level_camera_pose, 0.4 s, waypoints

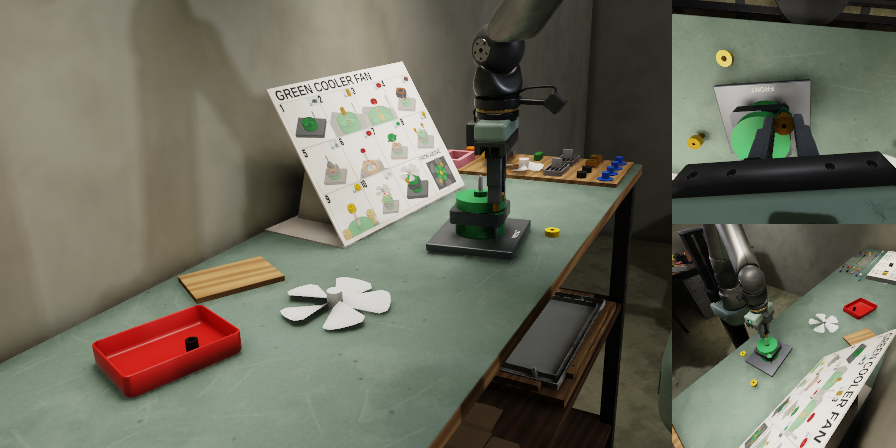R 235 308 998, 0 100 0, -41 0 -91, 22. Base. Camera 404, -2 33 95, 100 7 0
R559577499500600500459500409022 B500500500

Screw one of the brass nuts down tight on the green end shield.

R559577499500600500509500400037 B500499500
